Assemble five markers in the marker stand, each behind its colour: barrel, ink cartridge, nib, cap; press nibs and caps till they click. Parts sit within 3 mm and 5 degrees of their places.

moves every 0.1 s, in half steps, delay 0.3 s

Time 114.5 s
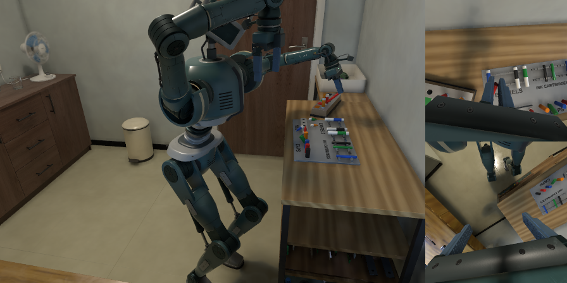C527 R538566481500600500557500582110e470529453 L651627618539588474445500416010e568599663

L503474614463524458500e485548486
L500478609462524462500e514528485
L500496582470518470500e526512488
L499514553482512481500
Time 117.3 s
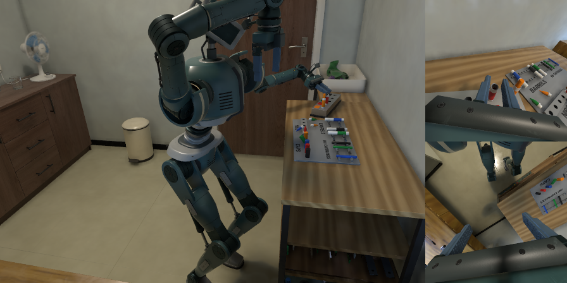C527 R538566481500600500557500582110e470529453 L652641660559539429423500436024e555626659

L487472501
L478452497501498502508
L483458461510494509500
L492476422520488517500e456502510
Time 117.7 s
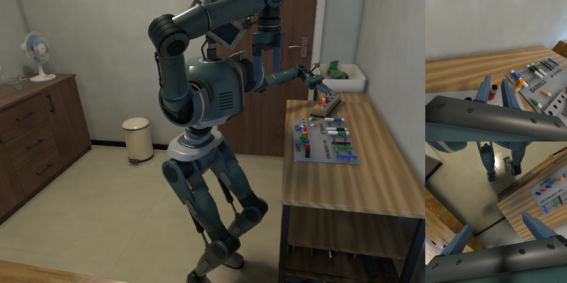C527 R538566481500600500557500582110e470529453 L652640660559539429423500436024e555626660

L498498401532482530500e466484514
L495516396539478541500e488454524
L493524393542474547500e520430526
L491526395541472551500e560418515
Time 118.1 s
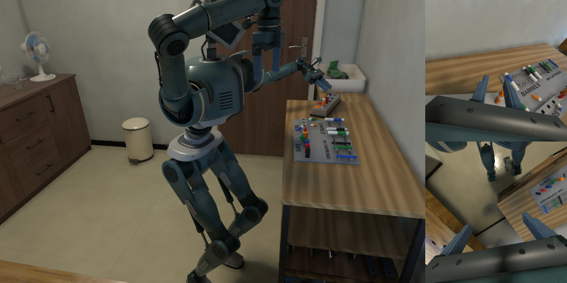C527 R538566481500600500557500582110e470529453 L649633646558556441429500430032e546624663

L491524393539472553500e597410497
L489522394536472556500e624404475
L485520393531470557500
L485516393529470559500
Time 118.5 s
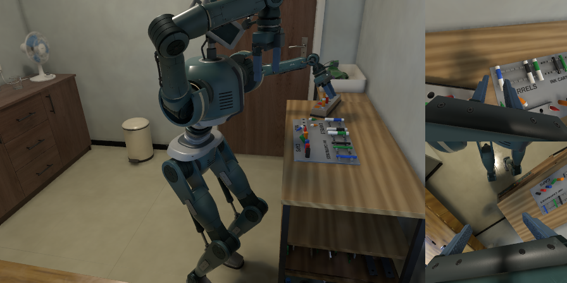C527 R538566481500600500557500582110e470529453 L647639623539588474444500417032e557607666

L484514391526472560500
L484512389522472561500
L487526396517474556500
L488548408513478548500e578486369
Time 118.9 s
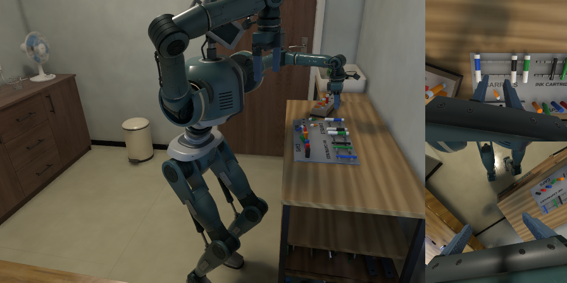C527 R538566481500600500557500582110e470529453 L644643603505600497461500408032e579591656

L491564438508486533500
L497566470502494515500
L500546492
L500520498
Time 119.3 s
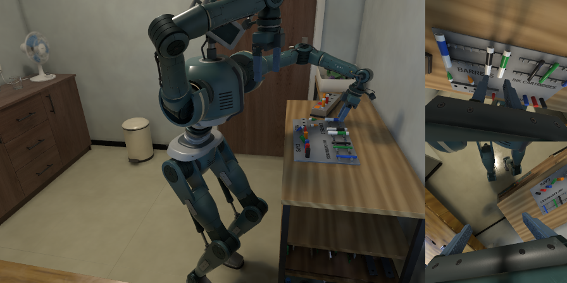C527 R538566481500600500557500582110e470529453 L640651582466594508478500402032e602581628

hold
hold
L501514502
L501530502
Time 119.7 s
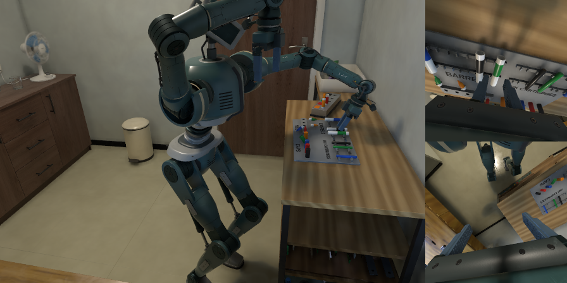C527 R538566481500600500557500582110e470529453 L640659580462592507480499402032e605585620

L502538500
L502534500500500500468
L500520500
hold
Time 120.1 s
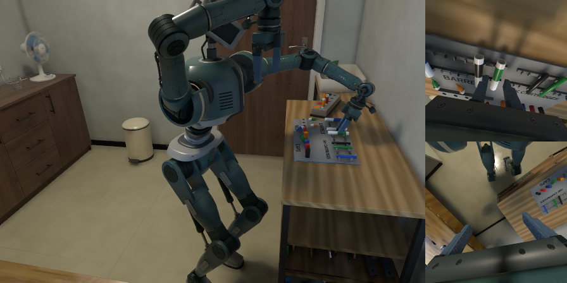C527 R538566481500600500557500582110e470529453 L641664580462592507480499402032e606587619

hold
hold
hold
L500494500
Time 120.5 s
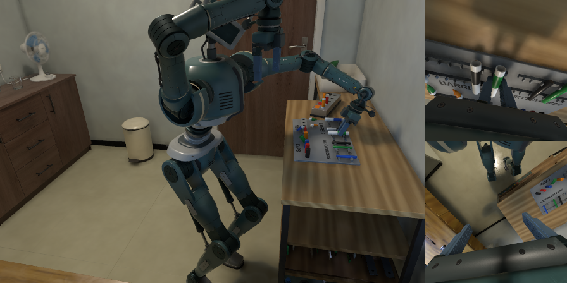C527 R538566481500600500557500582110e470529453 L641667580462592507480499402016e606588619

L500466500
L500434500
L500410500
L498398500e490458514
L498394500
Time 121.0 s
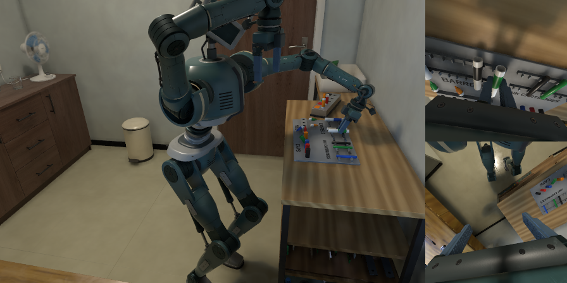C527 R538566481500600500557500582110e470529453 L641660580462592507480499402016e605586621

L501398506500500498500
L506412532498504485500
L515430563495508472500
L520464594490512458500
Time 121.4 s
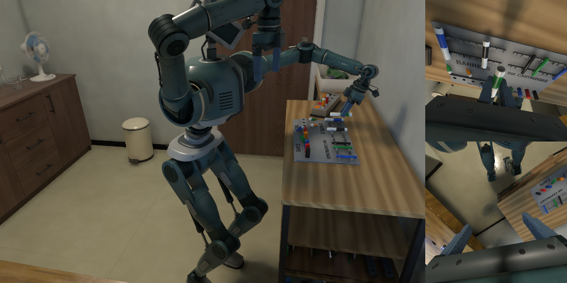C527 R538566481500600500557500582110e470529453 L640637580463593507480500402016e603577624

L526496613486514449500
L528510620482516446500
L529510618483516444500
L527508618481514444500
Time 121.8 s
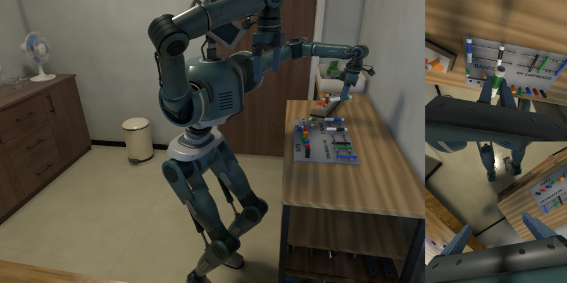C527 R538566481500600500557500582110e470529453 L644628596487599503473500404016e595578638

L527506618480514446500e392606556
L527506618478514447500
L527506616476514449500
L524502619474514448500e427580503
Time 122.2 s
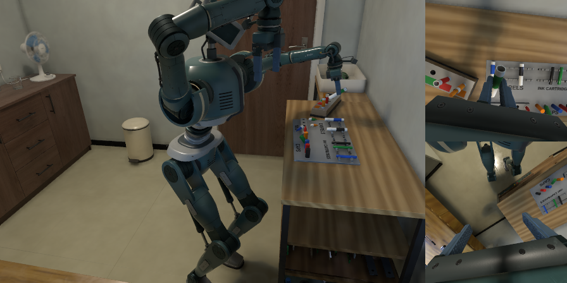C527 R538566481500600500557500582110e470529453 L650629621528595488462500407016e573596660

L523498617474516448500e451574488
L523500617472516448500e480562481
L522504612471514450500e508542477
L516526593477510459500
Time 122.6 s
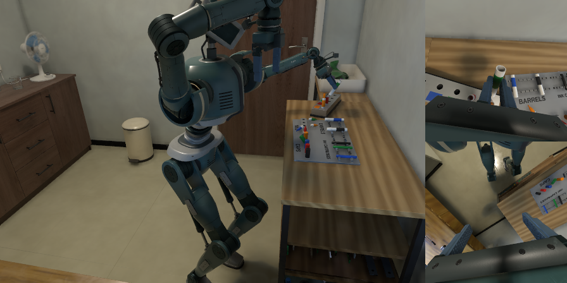C527 R538566481500600500557500582110e470529453 L656630647559573467452499412016e554615664

L510550566482508471500e524508487
L505562536492506484500
L502556515498502493500
L501536502e500502498
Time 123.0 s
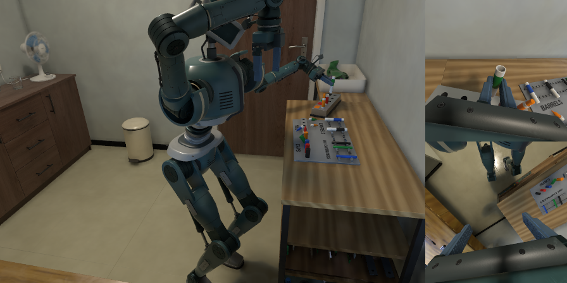C527 R538566481500600500557500582110e470529453 L660633669575543449444499417016e554625660

hold
hold
hold
L499508498
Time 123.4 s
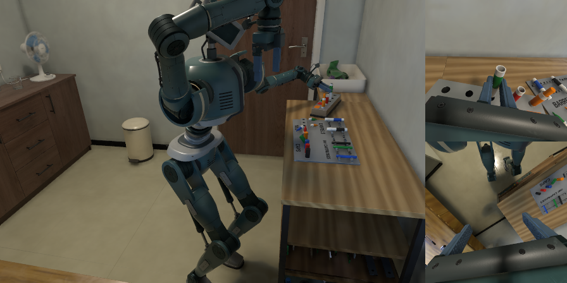C527 R538566481500600500557500582110e470529453 L661643673576537447442500418016e557626659

L499516498
L500520500
L500520500
L500512500
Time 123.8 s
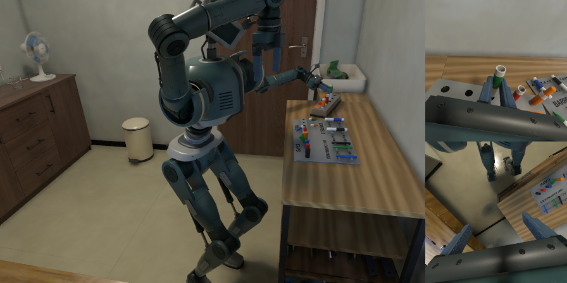C527 R538566481500600500557500582110e470529453 L660645672576538447442500418016e557627658

L500508500
hold
hold
L500512500
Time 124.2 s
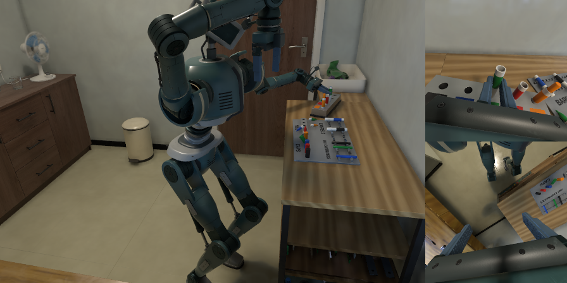C527 R538566481500600500557500582110e470529453 L660647672576537447442500418016e557627658

L500528500e500498500
L500536500
L500532502
L500518500
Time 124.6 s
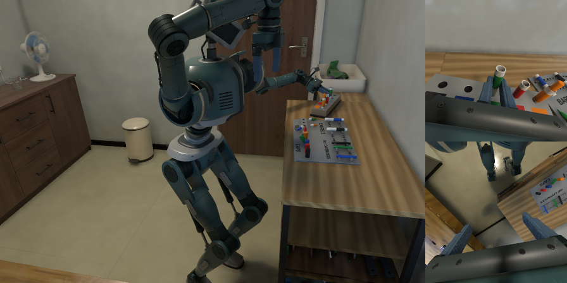C527 R538566481500600500557500582110e470529453 L661650672576538447442500418016e557627658

L500506500
hold
hold
L500500500500500500513
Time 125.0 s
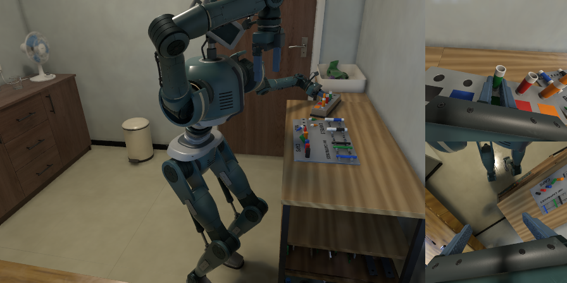C527 R538566481500600500557500582110e470529453 L661655672576537447442500418016e558628657

hold
hold
hold
L497498503
L478484515
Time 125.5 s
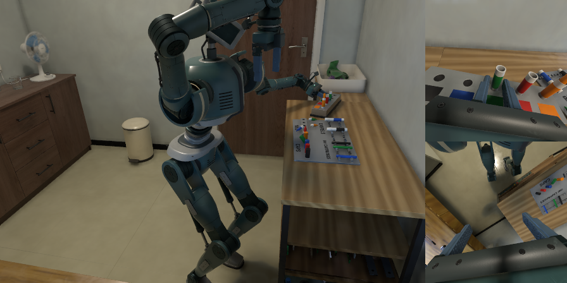C527 R538566481500600500557500582110e470529453 L661655672576537447442500418029e558628657

L459464523
L461438499
L475418461
L487418427505498505500e443496515
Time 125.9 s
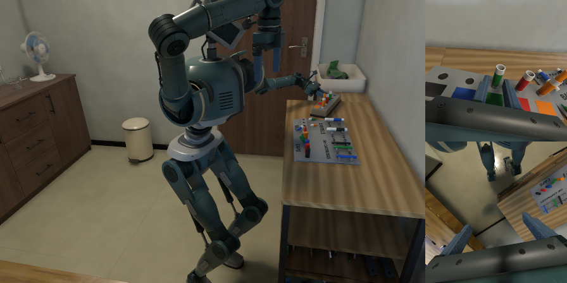C527 R538566481500600500557500582110e470529453 L656651675576538447442500418029e554627659

L494436406509496515500e453486515
L498466390515494524500e466468521
L496492384521492532500e483448527
L495504379522490536500e510434525
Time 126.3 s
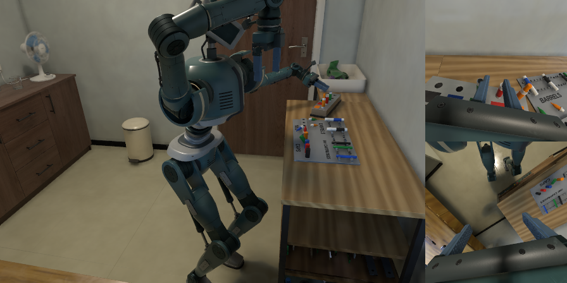C527 R538566481500600500557500582110e470529453 L652635662574543449444500417029e542625663

L495508379521488538500e538428520
L492508381521488540500e564430509
L492508381521488542500e590436495
L492506383521488542500e610436480
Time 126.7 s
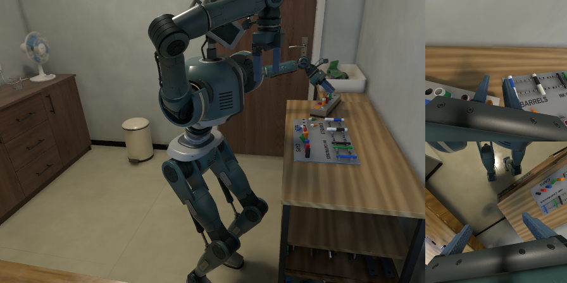C527 R538566481500600500557500582110e471529453 L651635639565565462449500414029e540616667

L492506383519488542500
L490506382519488542500
L490504380517486541500
L490502380517486541500
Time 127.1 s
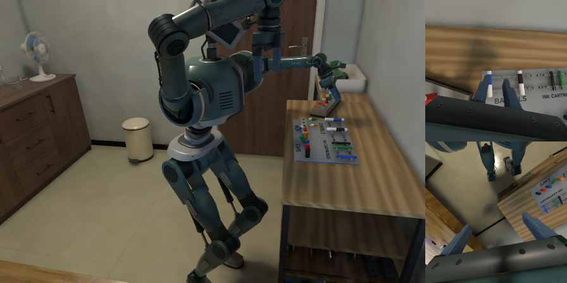C527 R538566481500600500557500582110e470529453 L649637610541589481458500409029e565598664

L488502380516488543500
L488500380514490543500e599448374
L489500378512490542500e583454364
L489496376512488542500e569472352
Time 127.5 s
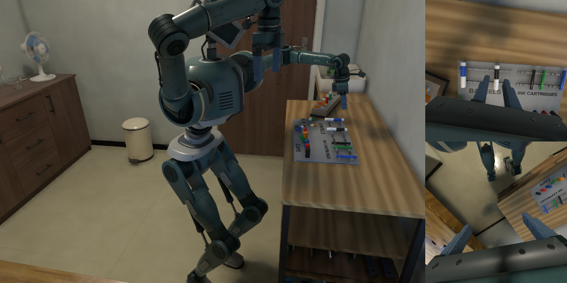C527 R538566481500600500557500582110e470529453 L647638588516599494466500406029e585588651

L489502378512488544500
L490520388509490539500
L492542407507492531500
L494566441503494519500
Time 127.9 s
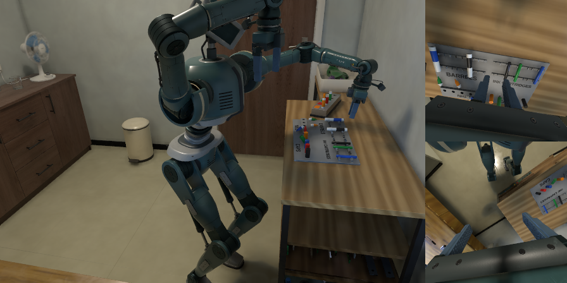C527 R538566481500600500557500582110e470529453 L644638558479598506475500403029e607579613

L499582471501496511500
L502580492
L500564498
L500536500
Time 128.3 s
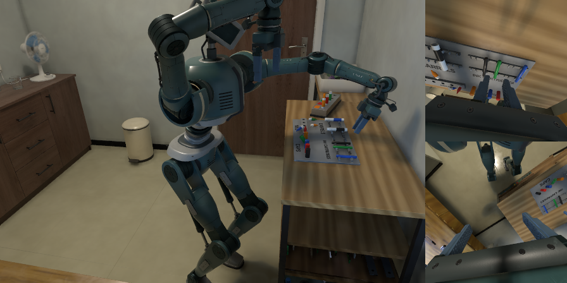C527 R538566480500600500557500582110e470529453 L642649544463592508479500402029e610585594

L502512500
hold
hold
L500514500
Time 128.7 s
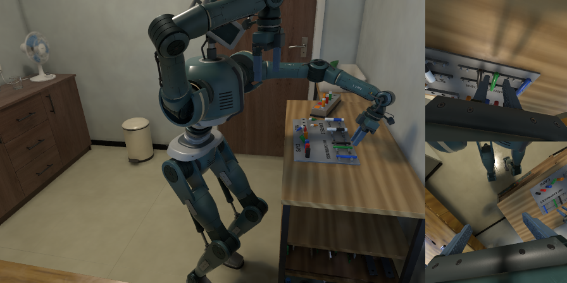C527 R538566481500600500557500582110e470529453 L642660544462592508480500402029e610593590

L500530500
L500536500
L500532500
L500520500
hold
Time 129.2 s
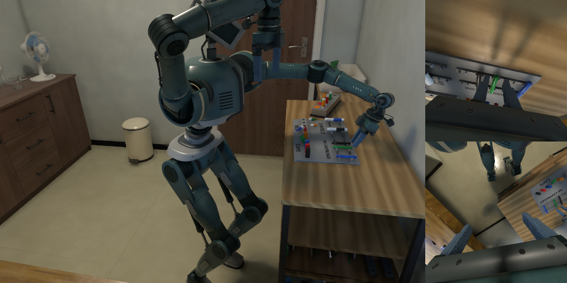C527 R538566481500600500557500582110e470529453 L642663544462592507480500402029e609594589

hold
L500498500500500500471
hold
hold
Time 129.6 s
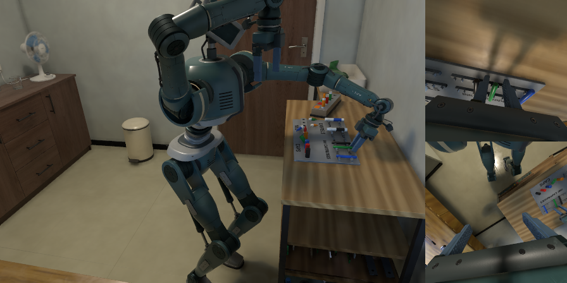C527 R538566481500600500557500582110e470529453 L642668544462592507480500402029e609597588

hold
hold
hold
hold
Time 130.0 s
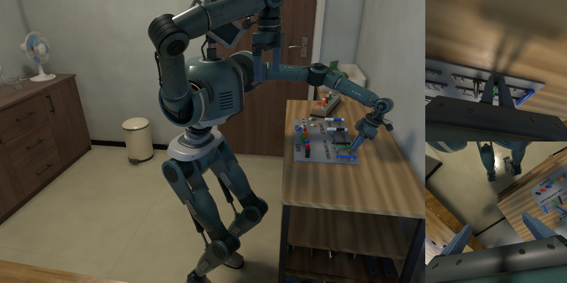C527 R538566481500600500557500582110e470529453 L642667544462592507480500402010e609597588

hold
L500466500
L500430500
L500406500
L500398502500500500500
L502396515499502496500e496440532
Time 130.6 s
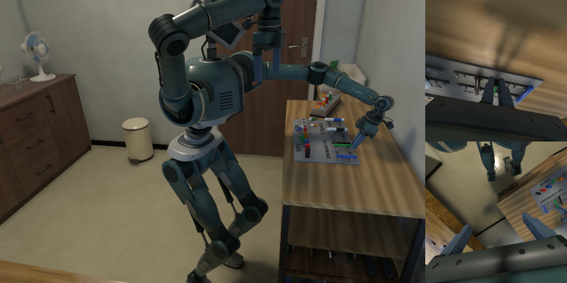C527 R538566481500600500557500582110e470529453 L642660544462592507480500402010e610593590

L505402536499504489500
L511432573495506478500
L515464605492508467500
L517482622489510460500
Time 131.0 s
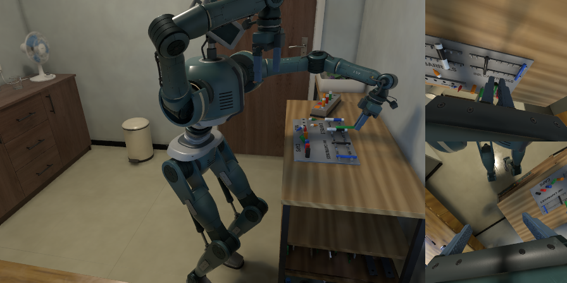C527 R538566481500600500557500582110e470529453 L643641546465593507479500402010e609584594

L517488624490512458500
L517490624488512458500
L517488622487512460500
L517486622487512462500
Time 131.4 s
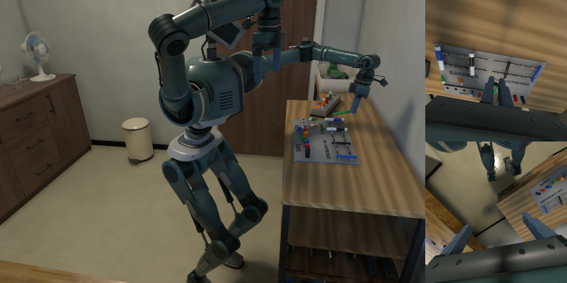C527 R538566481500600500557500582110e470529453 L647633572495600501472500404010e601578629

L517486622485512461500
L517486624483510459500
L517486624483510459500e395570567
L517484622483510461500
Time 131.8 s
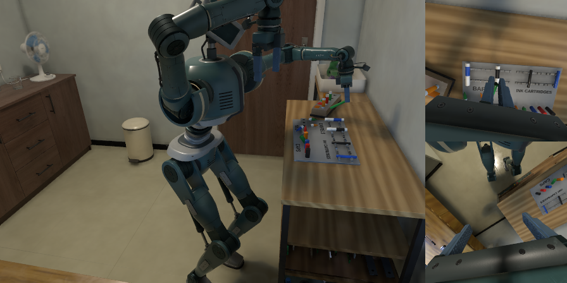C527 R538566481500600500557500582110e470529453 L650630595521597491464499407010e587585649

L518484620482512463500
L517482624480512462500e419560521
L516482621481510460500e434560508
L514482621480510462500e455554499
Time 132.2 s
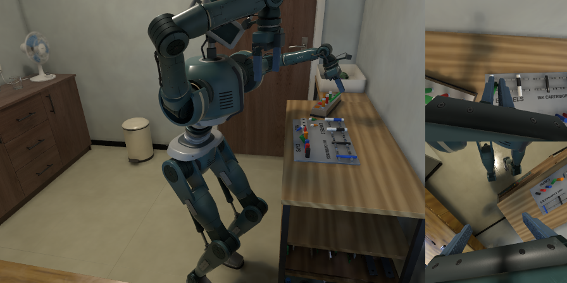C527 R538566481500600500557500582110e470529452 L655626625550583474455499411010e560603666

L514480621479512462500e477546492
L514480621479512462500e501536488
L513482614478510464500e522522485
L509500589484508473500e530512487
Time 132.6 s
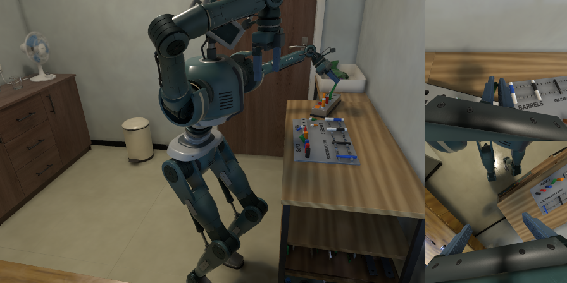C527 R538566481500600500557500582110e470529453 L658621651568560458448499415010e550614666

L507518557490506483500e525504490
L504516526496502491500
L502506509
hold
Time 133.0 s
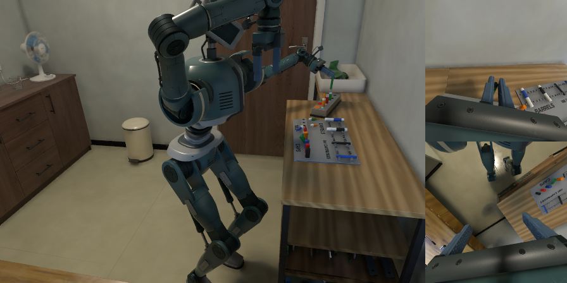C527 R538566481500600500557500582110e470529453 L660621671575539447442499418010e555618663

hold
L500506498
L498512500
L498518500
